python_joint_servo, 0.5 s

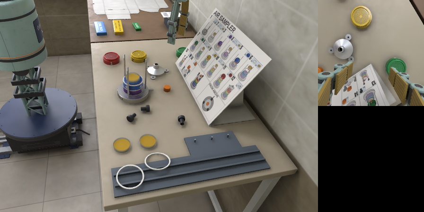R joints 27 45 92 -1 43 15, 777 -385 147, -1 -1 -100, 66 75 -1, 94. Torso joints 151. Base. Camera 430 -1360 632, 22 72 -66, 97 -23 7
arm.servo_j([0.472, 0.792, 1.613, -0.016, 0.745, 0.265])
arm.gripper.move(0.094)
torso.move(0.151)
base.move(0.000, 0.000, 0.000)

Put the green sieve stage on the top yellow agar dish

arm.servo_j([0.374, 0.904, 1.527, -0.005, 0.714, 0.571])
